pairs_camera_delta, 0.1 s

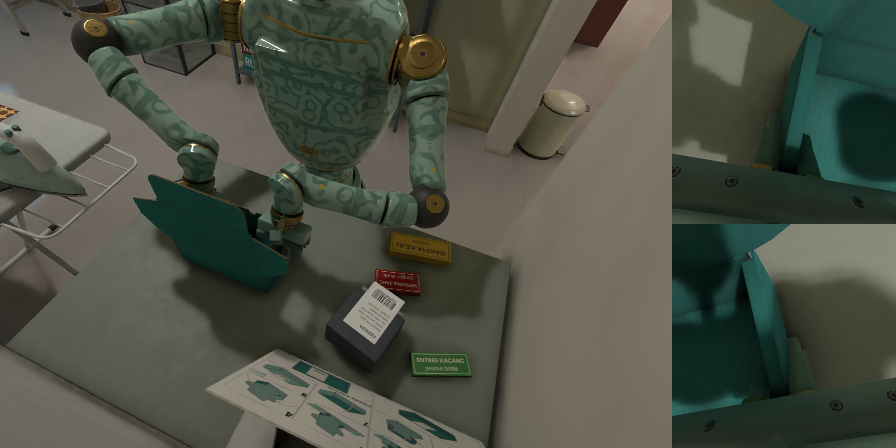R -335 23 880, -19 83 52, -92 -34 20, 10. L -132 97 837, -19 84 50, -92 -34 21, 10. Base. Camera 1532, 6 -61 -79

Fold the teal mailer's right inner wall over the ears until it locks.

R: position x=+1 y=+3 z=+5 rotation rx=-0.4 ry=+0.0 rz=+0.2 grip=-1 | L: position x=-1 y=-1 z=+2 rotation rx=+0.1 ry=+0.3 rz=+0.3 grip=-1 | base forward=+0 left=+0 turn_left=+0.0
